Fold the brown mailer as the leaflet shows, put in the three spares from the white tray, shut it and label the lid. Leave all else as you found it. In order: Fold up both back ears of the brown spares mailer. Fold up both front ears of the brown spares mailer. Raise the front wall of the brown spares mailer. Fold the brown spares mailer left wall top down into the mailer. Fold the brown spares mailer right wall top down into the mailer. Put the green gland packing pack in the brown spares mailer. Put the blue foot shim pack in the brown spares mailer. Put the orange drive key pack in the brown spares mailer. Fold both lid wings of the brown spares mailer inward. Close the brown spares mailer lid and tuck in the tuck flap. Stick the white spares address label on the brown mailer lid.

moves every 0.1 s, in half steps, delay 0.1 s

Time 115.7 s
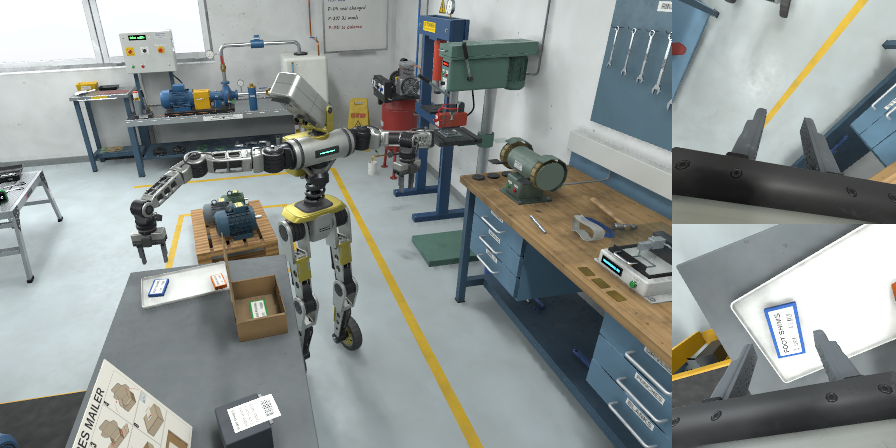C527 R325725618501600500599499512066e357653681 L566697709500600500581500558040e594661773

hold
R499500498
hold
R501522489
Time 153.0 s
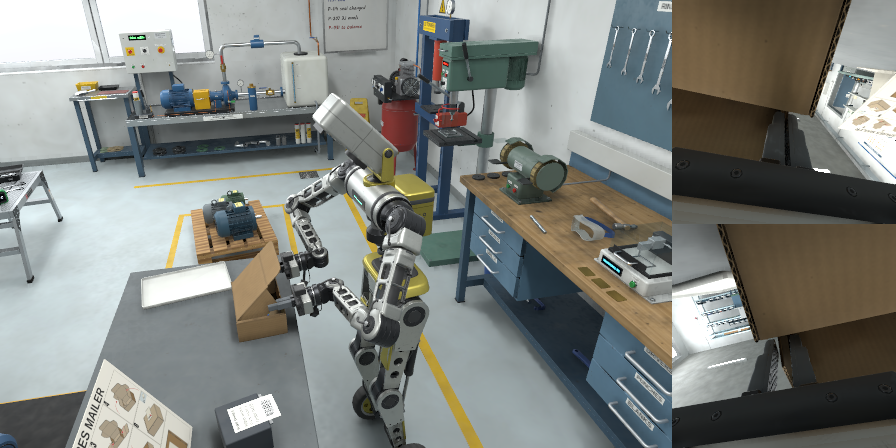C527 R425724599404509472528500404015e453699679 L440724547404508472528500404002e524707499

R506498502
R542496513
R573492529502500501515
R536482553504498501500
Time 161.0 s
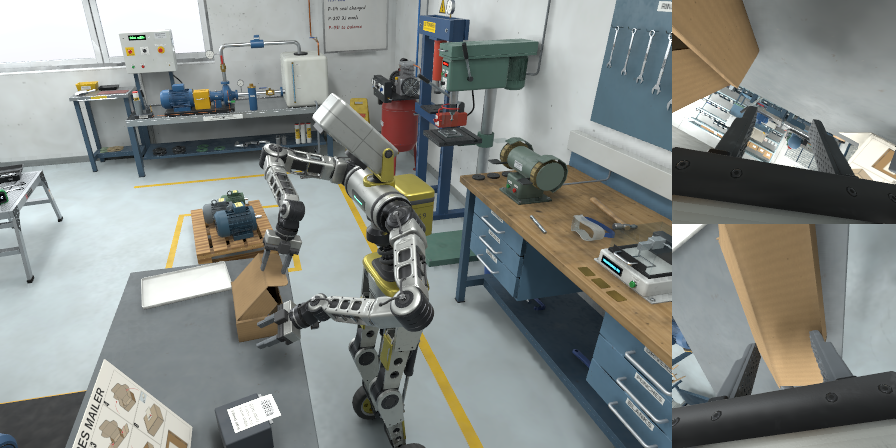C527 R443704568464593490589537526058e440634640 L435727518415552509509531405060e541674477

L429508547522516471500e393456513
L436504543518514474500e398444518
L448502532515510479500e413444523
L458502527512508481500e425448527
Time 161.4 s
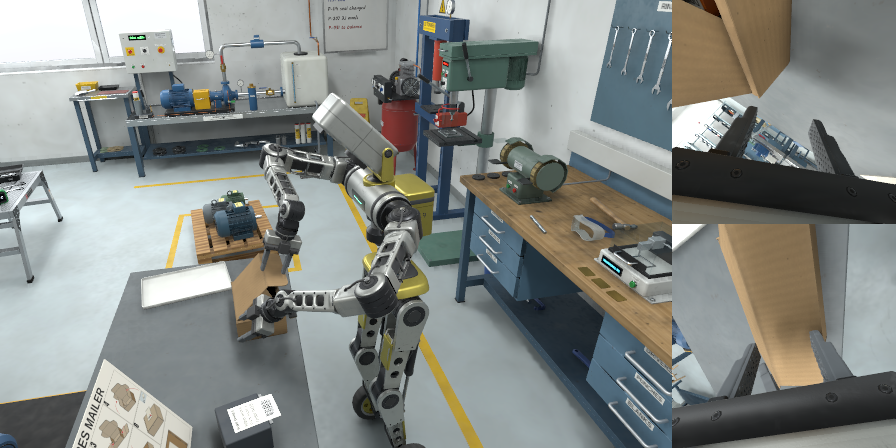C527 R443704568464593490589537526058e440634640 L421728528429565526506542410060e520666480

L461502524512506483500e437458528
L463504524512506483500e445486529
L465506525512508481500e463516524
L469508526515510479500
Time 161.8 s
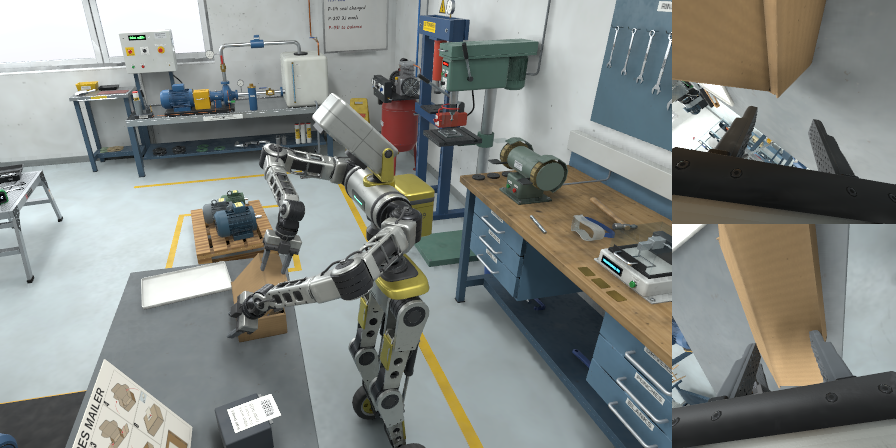C527 R443704568464593490589537526058e440634640 L412729533439571535508549413060e506658486

L475510528518510476500
L482516530519512472500
L489516530519512472500
L496518526519512472500
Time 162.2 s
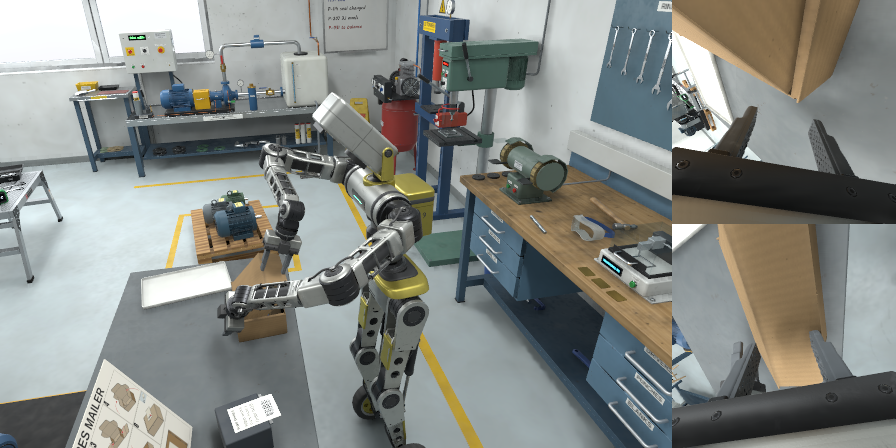C527 R442704568464593490589537526058e440634640 L407732539457576549511558420060e498666493

L499520523520512471500
L503520524518512470500
L512528535517510474500
L520536544513508479500
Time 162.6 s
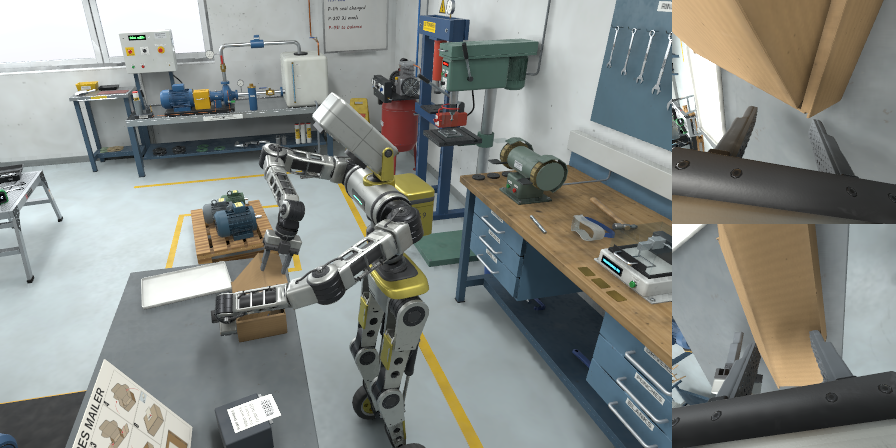C527 R443704568464593490589537526058e440634640 L407736544478575563518566427060e489673503

L515528532508504488500
hold
hold
hold
R479538493501500496503
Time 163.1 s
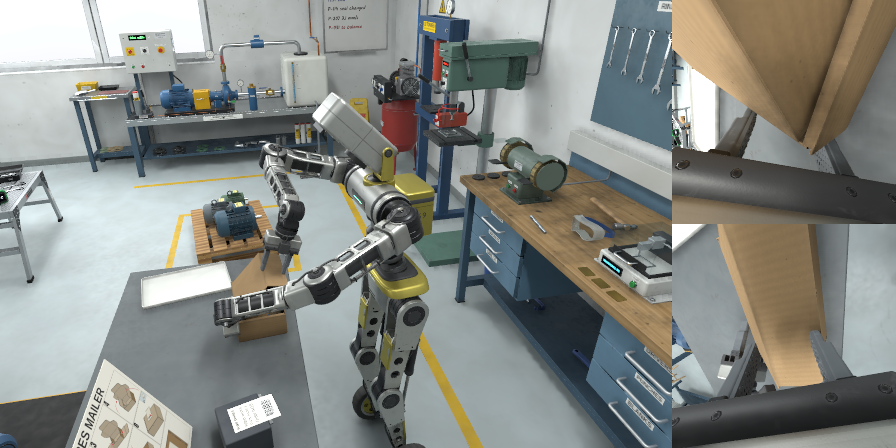C527 R443704568464593490589537526058e440634640 L410740550486573567521568430060e486678509

R462574488502500494504
R463574491501500496500
R475554494
R489544496e499522491
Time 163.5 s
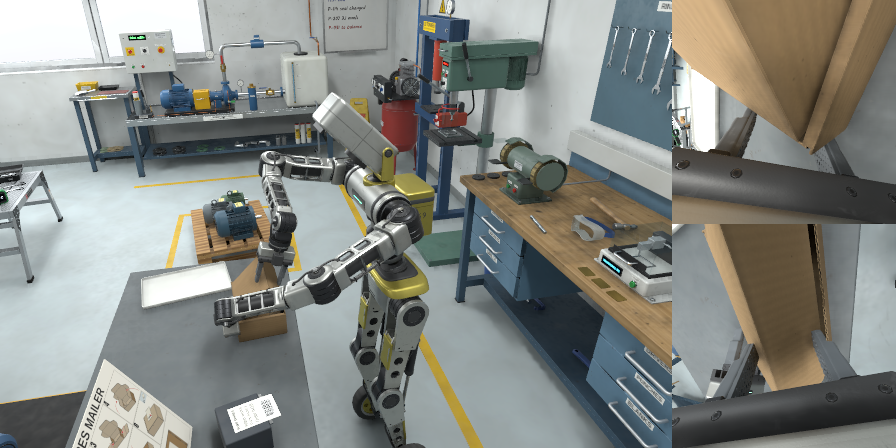C527 R437715566467594491590534526063e438641638 L410740550486573567521568430060e486678509

R498542499e501514490
R506536502500500500497
R510526503
R513520504
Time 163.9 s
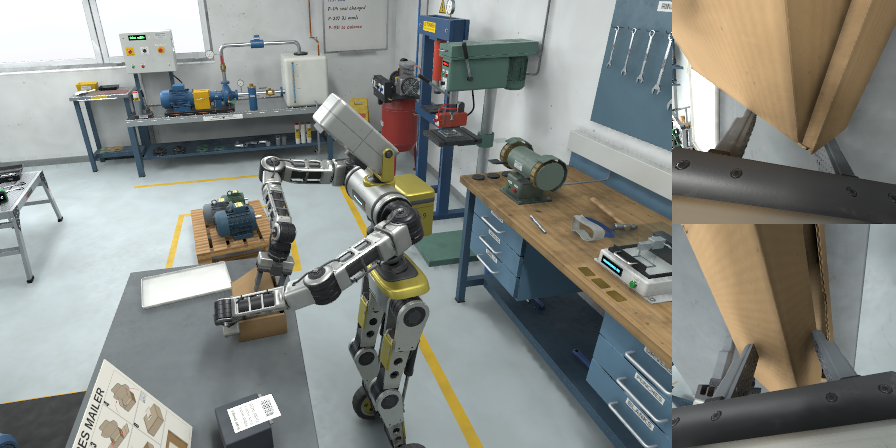C527 R436723566467594490590534526062e438645636 L410740550485573567521568430060e486678509

R513516504
R510512503
hold
hold
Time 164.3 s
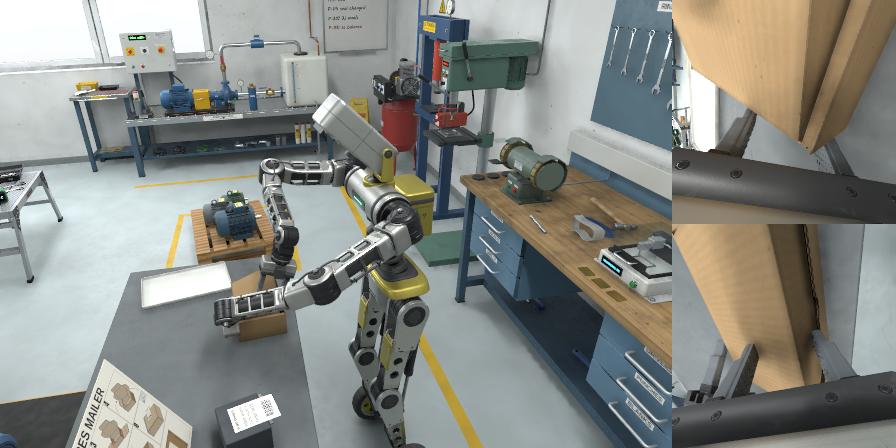C527 R438726567466594490590535526062e438646636 L410740550486573567521568430060e486678509

hold
R512518510504500487504 L492500498
R518534516507500477500 L485500495
R515538513508500475500 L480502496
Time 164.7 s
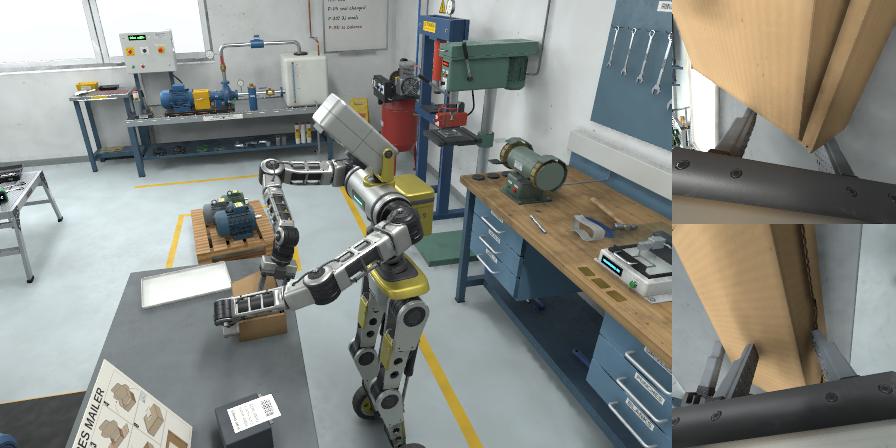C527 R439728567470595491591532526065e438647636 L409740549486573567521568430060e486678510

R510534507507500479500 L482502497
R505520504
R504508501
hold
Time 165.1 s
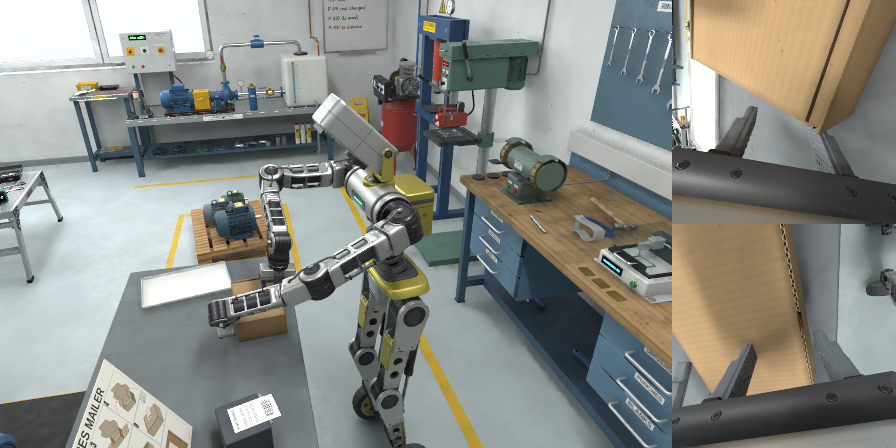C527 R441734569482598495594519527067e437652637 L406741549486573567521568430060e483678515

R502504501501500496500
hold
hold
R503460503501502498500 L495484469
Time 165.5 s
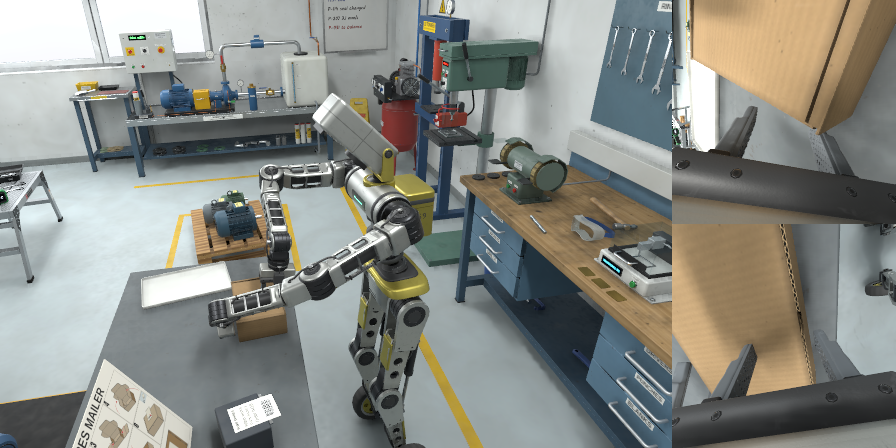C527 R441734569483598495594518527067e437652637 L406741549486573567521568430060e483678515

R503420509501506498473 L491466441
R500416527499518497500e498450533 L499452435
R500440546499530496500e497456549 L512448443
R497462556497534495500 L518446443498502499500
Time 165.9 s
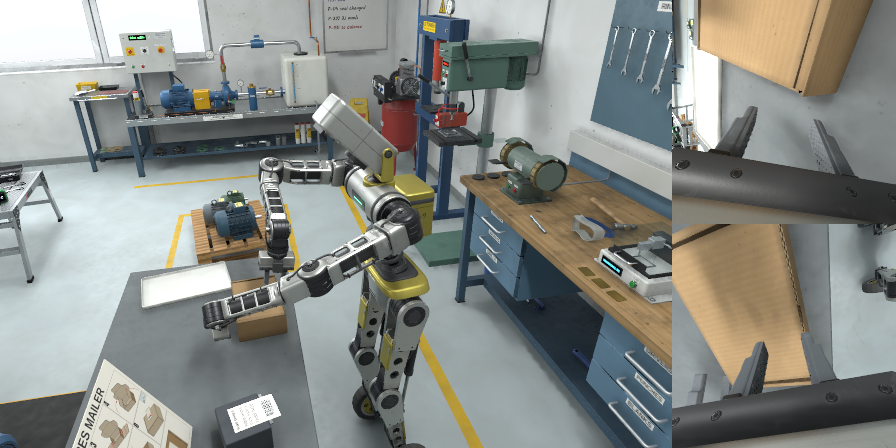C527 R442721572484599496596517521040e437645642 L405734539486573567521568430060e482675515

R499476556499536496500 L520446441498502499480e523464455
R499480556499536496500 L527446446496500499500
R499482556499536496500 L541450454492498498500
R499482556499536496500 L556456467487498496500
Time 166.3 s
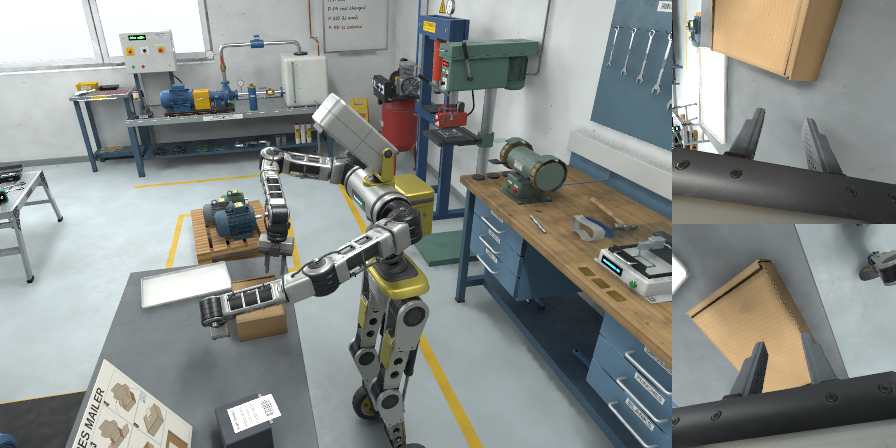C527 R441715584486599498599514495040e436641653 L410723527486574566521567429040e487668504

R499482556499536497500 L565464478483500495500
R499482556497536497500 L572470491481500494500
R499482556497536495500 L578476499479498493500e569456448
R499482556499536496500 L579478504476498495500e562454461
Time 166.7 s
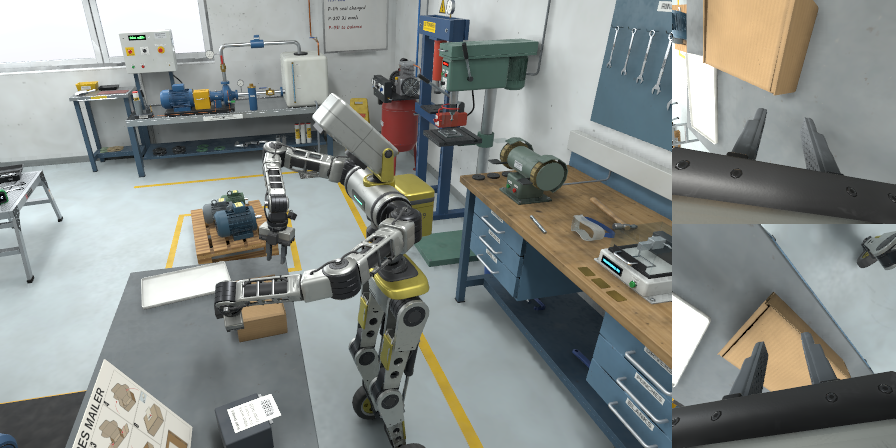C527 R441711597488599500594511468040e438639666 L423714521488582556524557421040e501659489

R501482557499536496500e516488555 L579478504477500493500e559458472
R499482556499536496500 L579478504477500493500
R499482556499536496500 L579476502477500493500
R501482557499536496500 L579476502477498493500
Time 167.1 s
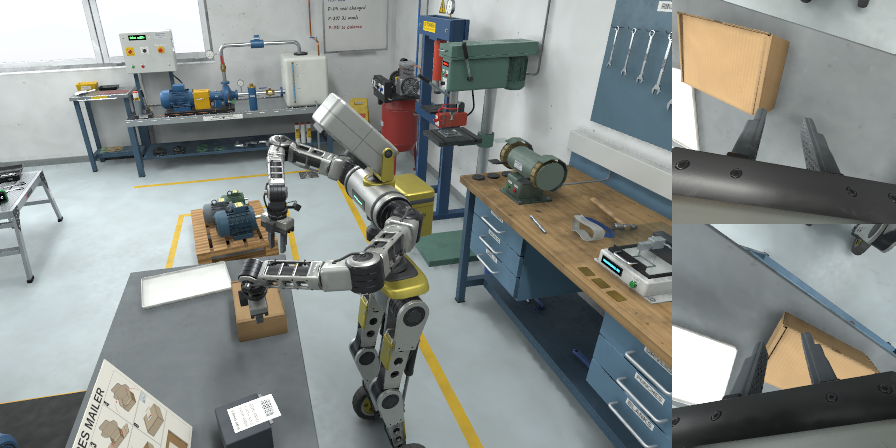C527 R441707609492600501582507443040e441637679 L440709522490591540527541413040e515650481

R499482556497536495500 L579476502477498493500
R499482556497536495500 L579476502477500493500
R500482554499536496500 L577476501477500493500
R500482554499536496500 L577476501477498493500e539478495
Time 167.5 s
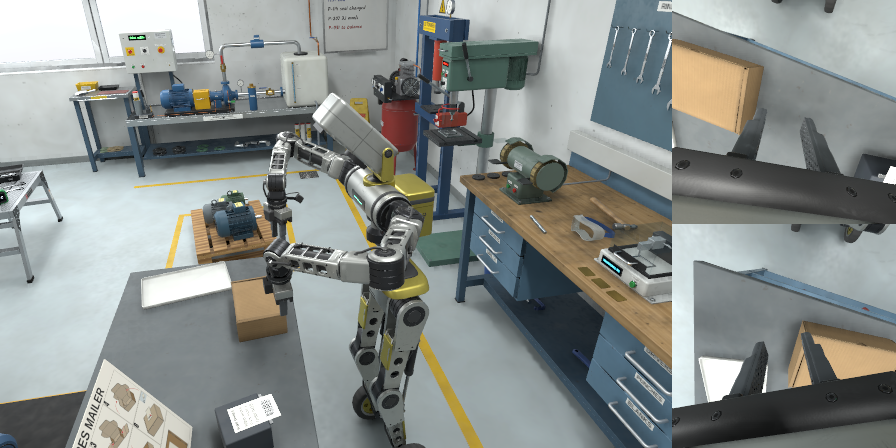C527 R441703621496600501564503423040e447638692 L458704522494597523530524408040e526646478

R500482554499536496500 L580476500477498493500
R499482556499536496500 L580476500478498491500
R498482552499534496500 L573476500478500491500
R501490532499520497500e525504527 L544486501487500496500
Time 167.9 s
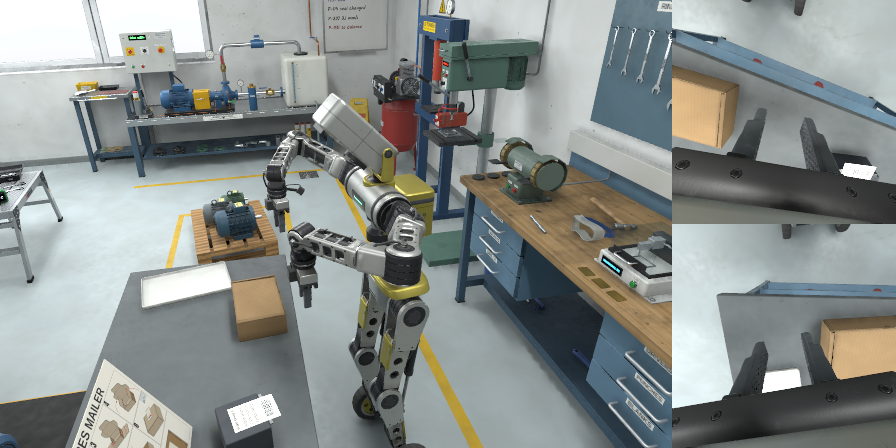C527 R442699633499600500540501409040e456641704 L475699521498600506532506406040e535642477

R501496511500506500500e510496509 L515496500
L501500498499500497500
hold
hold
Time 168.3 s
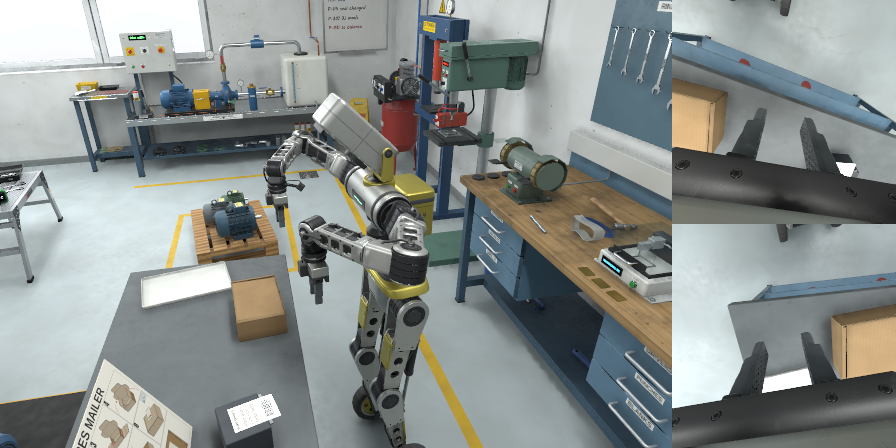C527 R442697637500600500532500405040e459641708 L481697521499600499533500405040e537642476

E502500
E518500
E547500
E581500
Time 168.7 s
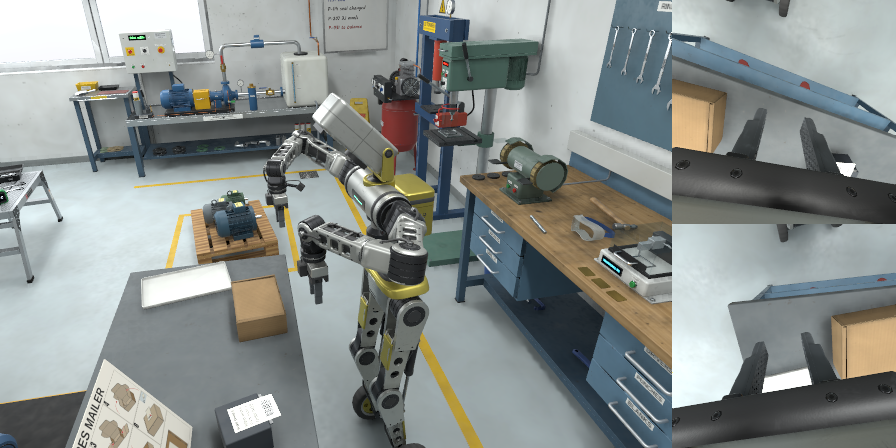C527 R442697637500600500532500405040e459641708 L481697521500600499532499405040e537642477

E609500
E623500
E619500
E598500
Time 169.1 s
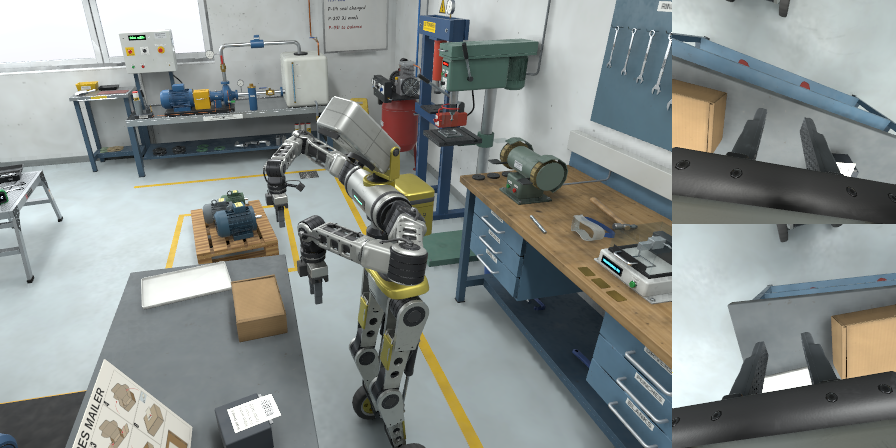C527 R442697637500600500532500405040e459641707 L481697521500600499532499405040e537642477

E564500
hold
hold
hold
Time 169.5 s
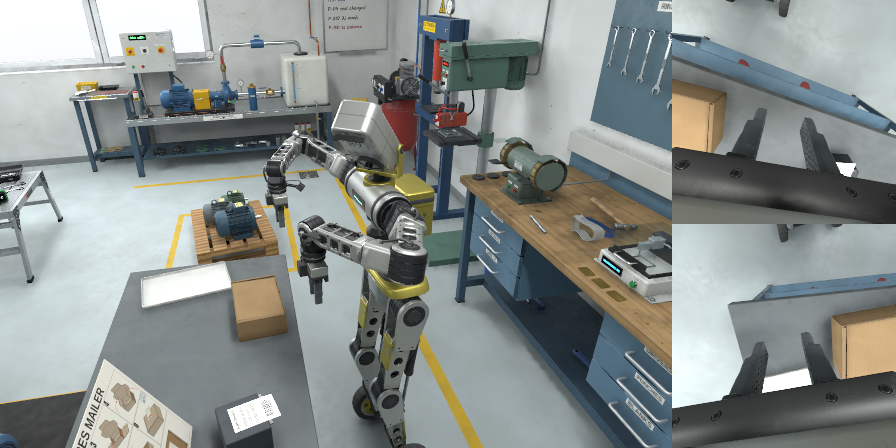C527 R442697637500600500532500405040e459641707 L481697521500600499532499405040e537642477

hold
hold
hold
L496510471508490507492
L490520439515480515500
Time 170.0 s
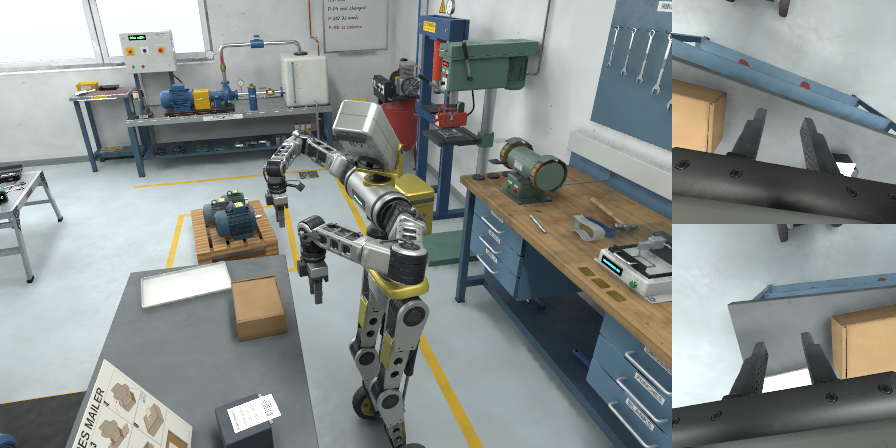C527 R442697637500600500532500405040e459641707 L480697521499600500533500406040e537642477

L490526426519474519500
L489526429519474519500
L488524430517474518500
L487522428517474518500
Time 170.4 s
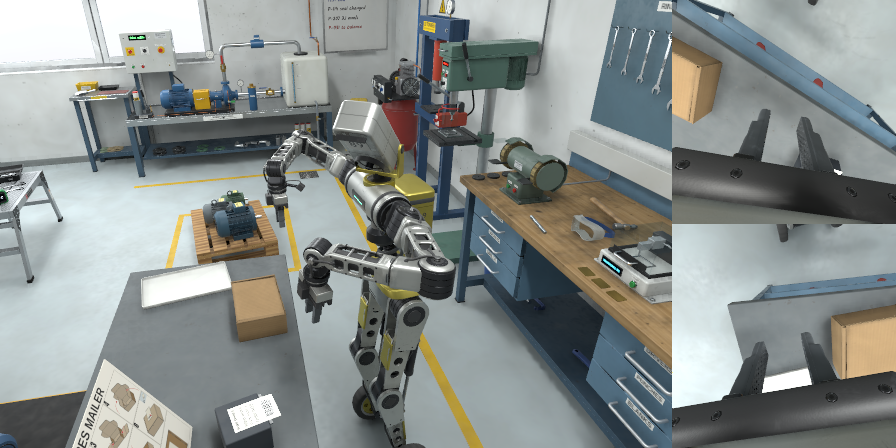C527 R442697637500600500532500405040e459641707 L478703505485598513549519415032e553650475

L488522427517476518500
L488524427517476518500
L488524427517474518500
L486522426517474518500
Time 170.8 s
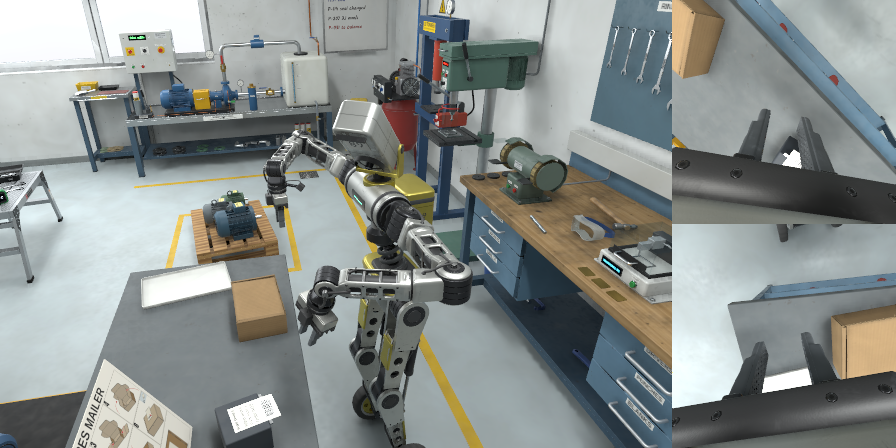C527 R442697637500600500532500405040e459641708 L475708489469593521560536429032e563655477

L487522425518474517500
L487522425518474517500
L487522425517474518500
L487520425517474518500
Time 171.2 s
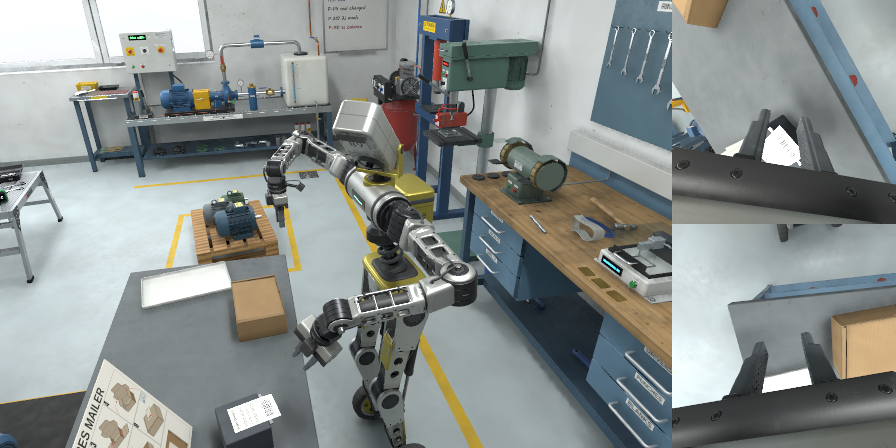C527 R442697637500600500532500405040e459641708 L472713473452584526566554448032e567657478

L487520425517474518500
L487522425517476518500
L489522424517476518500
L489518429517476518500
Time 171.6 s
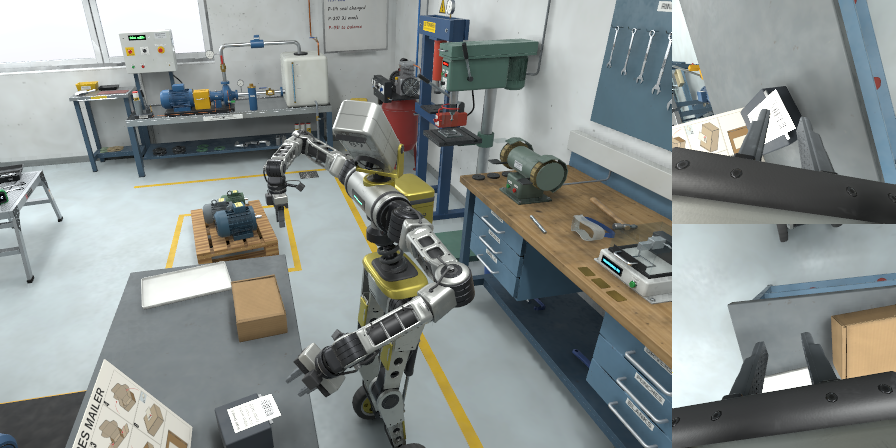C527 R442697637500600500532500405040e459641708 L469717457437573526566568468032e565657477

L494512455510484510500
L496504484
hold
hold
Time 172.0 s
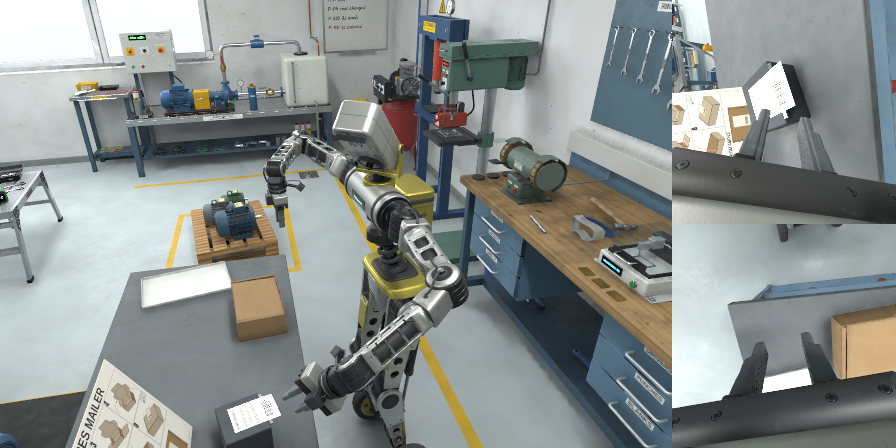C527 R442697637500600500532500405040e459641708 L468719449430567524564574479032e560657476

L485534506
L465566512
L446564517498500501500
L438536519e451524497
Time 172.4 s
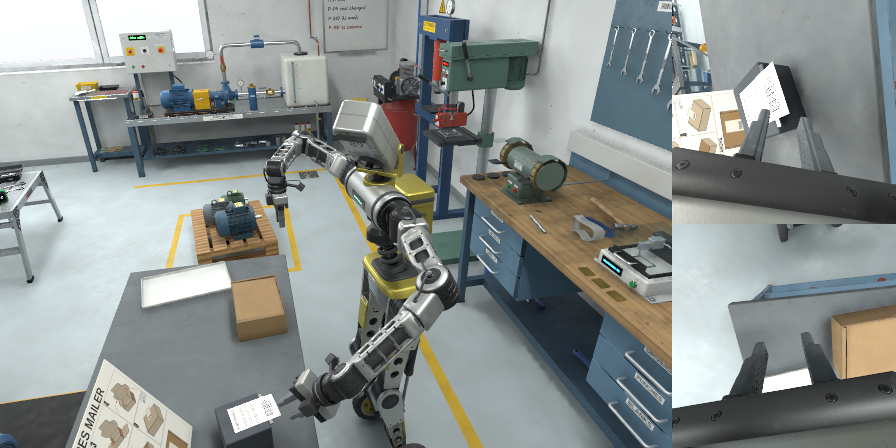C527 R442697637500600500532500405040e459641708 L463728450430567524564574479032e555658475

L458498515500498500500e482516500
L487472505
R500500500 L495470503
hold
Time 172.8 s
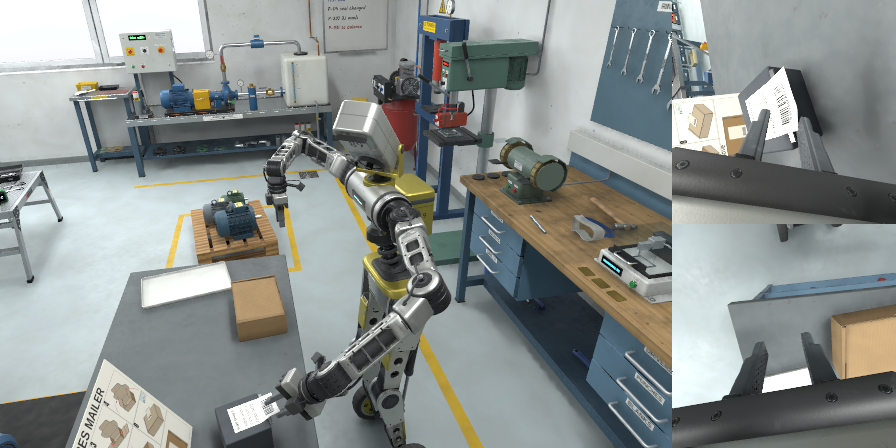C527 R442697637500600500532500405040e459641707 L456727453430567523564574479032e550660475

hold
L502500499500500500468
hold
hold
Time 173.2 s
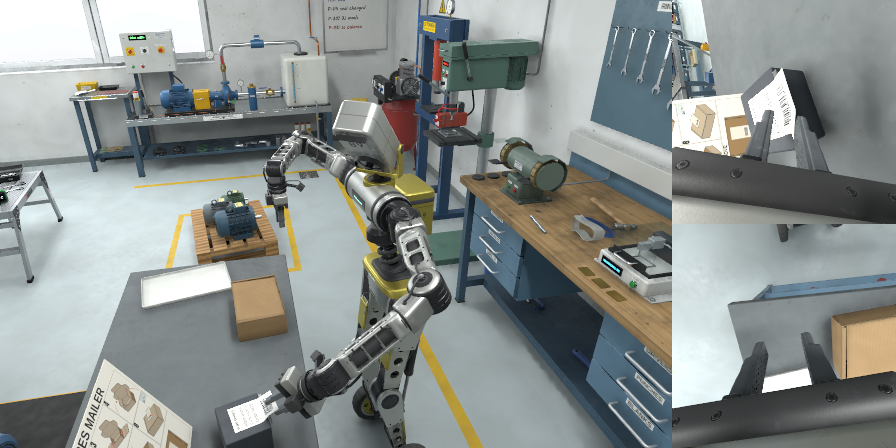C527 R442697637500600500532500405040e459641707 L456727453430567523564574479009e550660475

L496500505501502502500
hold
hold
hold
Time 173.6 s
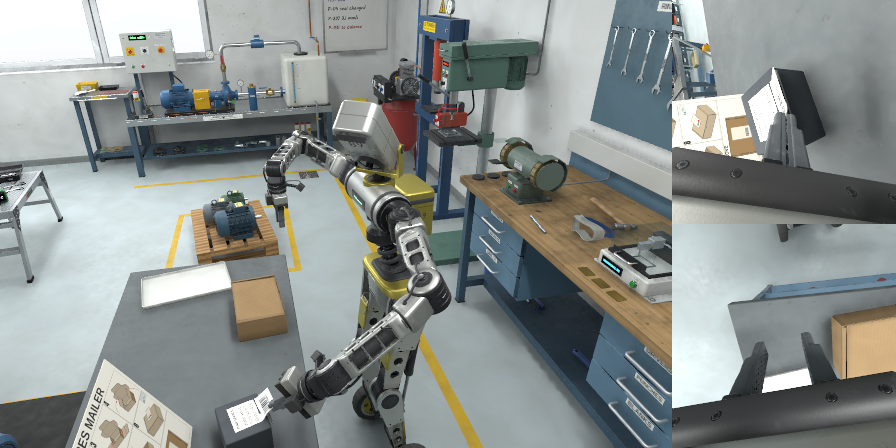C527 R442697637500600500532500405040e459641707 L456727453429567524563575479000e550660475

hold
L512456496
L520410494
L524390499
L513398511
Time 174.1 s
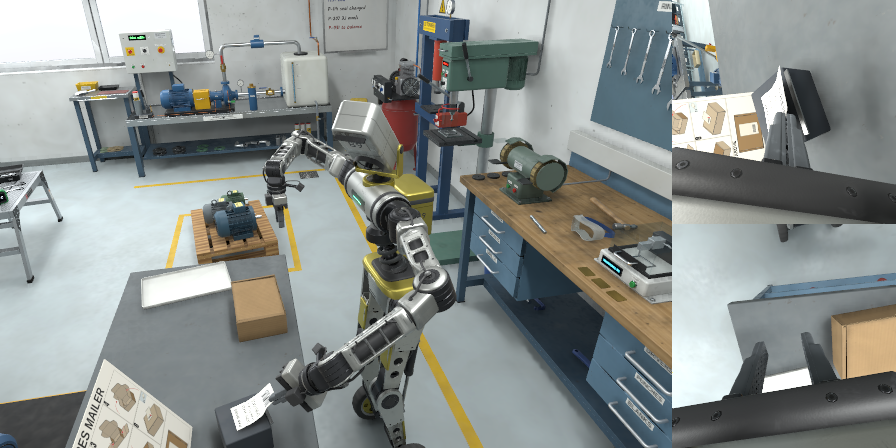C527 R441697637500600500532500405040e459641707 L458717452429567523563574479000e555658475

L495428546500502500500
L482458582501504502500
L474480600502504504500
L469490605502504504500
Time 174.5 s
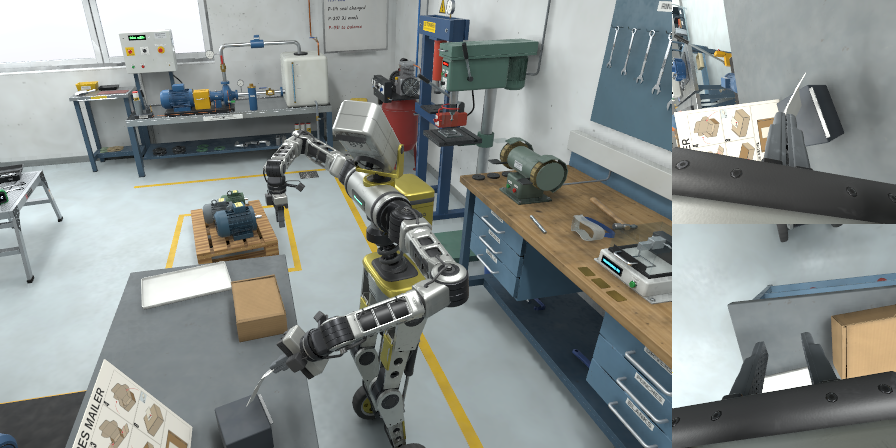C527 R442697637500600500532500405040e459641707 L458701462429567524563575478000e562656477

L469498607502506504500
L471498608
L470496606501504502500
L470496606502506504500
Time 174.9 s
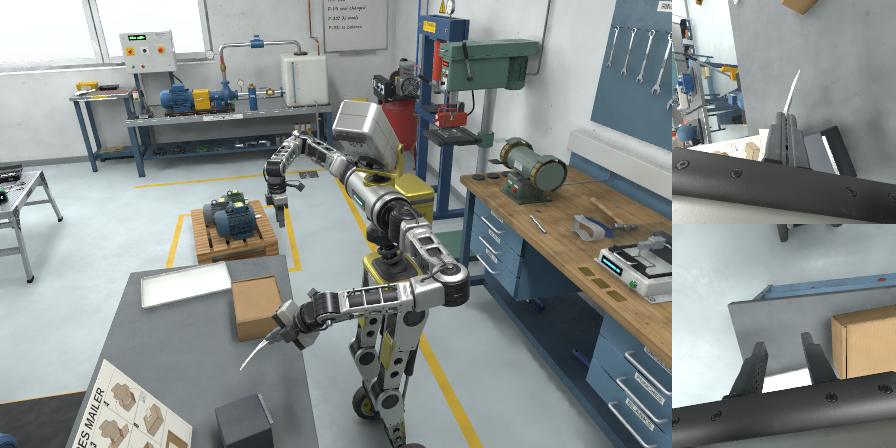C527 R442697637500600500532500405040e459641707 L451700485429565527560576477000e562656477

L470498606504506503500
L470498606504504503500e453490493
L470496606502504504500e445488495
L470494606502504504500e439488496
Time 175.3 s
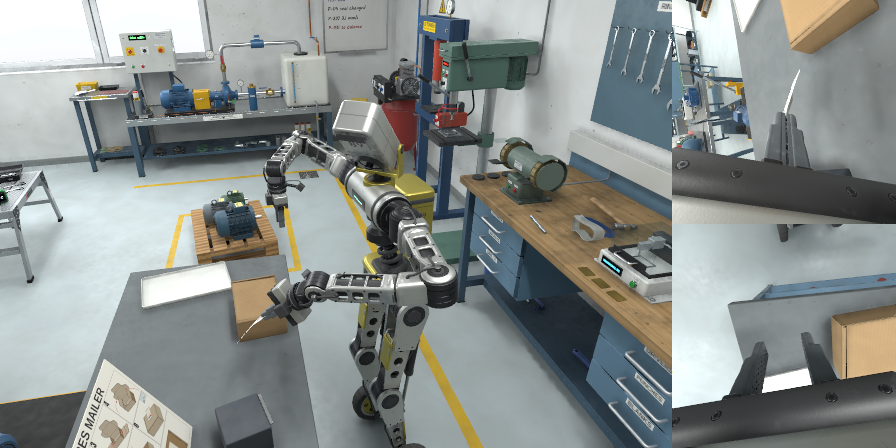C527 R442697637500600500532500405040e459641707 L445699508429563530558578476000e554656475

L470498606501504502500
L470496606501504502500
L470498606501504502500
L470498606502504504500
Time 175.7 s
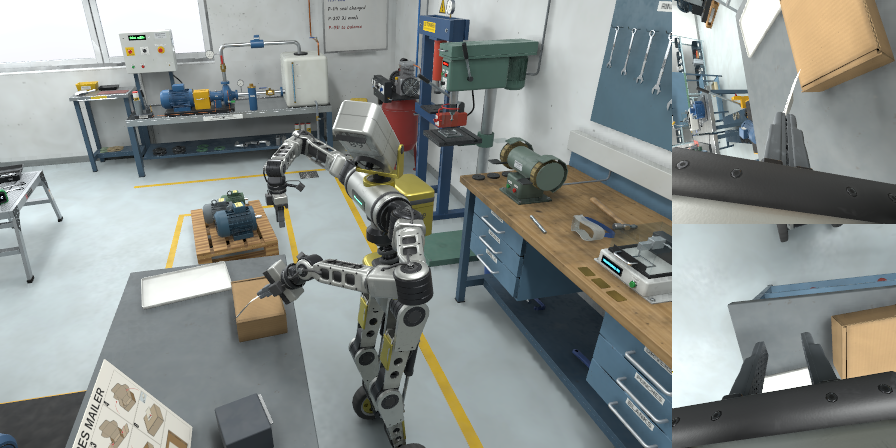C527 R442697637500600500532500405040e459641707 L439698532428561533556579474000e538654475

L470496606502504504500
L470496606502504504500e402508529
Re500500500 L469496605502504504500e403508538
L471498604502504504500e405516548
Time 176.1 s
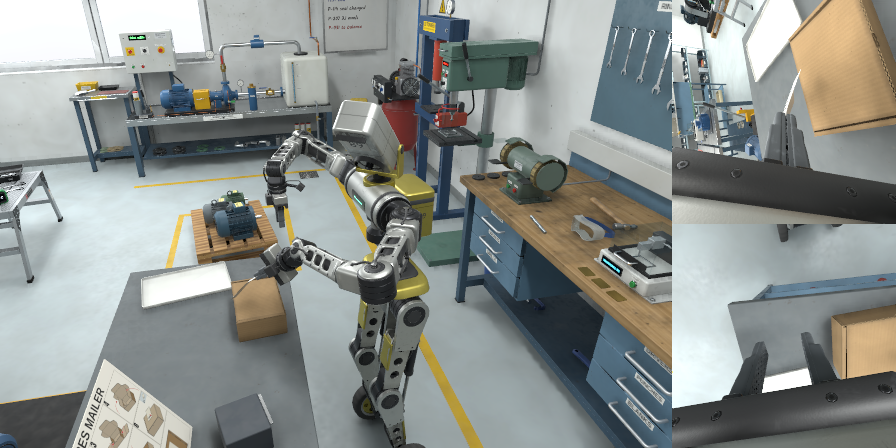C527 R442697637500600500532500405040e459641707 L433698555428560536553580473000e518656480

L472498605502504504500e410518552
L473496598501504502500e417512557
L483496561
L495498521
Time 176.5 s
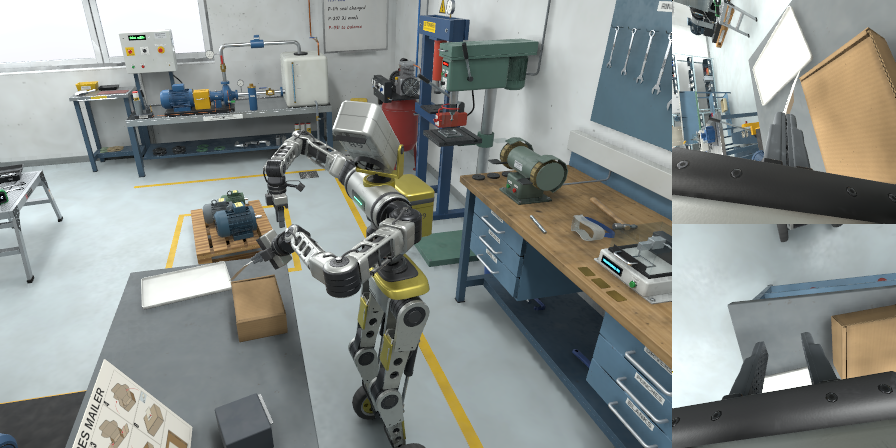C527 R442697637500600500532500405040e459641707 L426697578428558539551582472000e498659492

hold
hold
hold
hold
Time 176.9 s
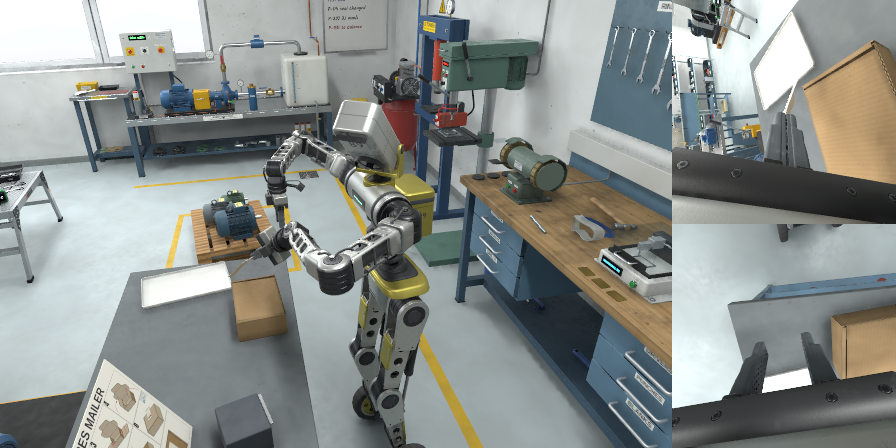C527 R442697637500600500532500405040e459641707 L426697580428558539550582472000e496659494

E491500
E468500
E435500
E404500
